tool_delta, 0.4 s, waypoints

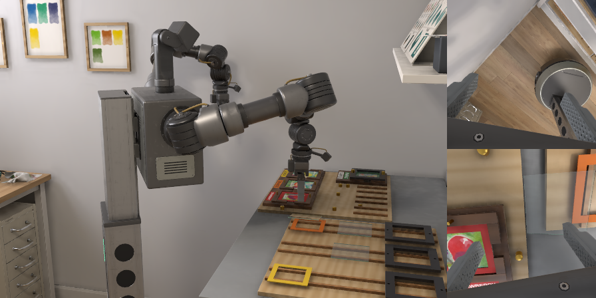R 255 570 1709, -1 100 -3, -13 -3 -99, 105. L -16 420 2288, 0 100 0, 27 0 -96, 110. Base. Camera 650, 0 23 97, 100 1 0

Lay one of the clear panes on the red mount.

R507525501491496437505 L500500500 B500500500
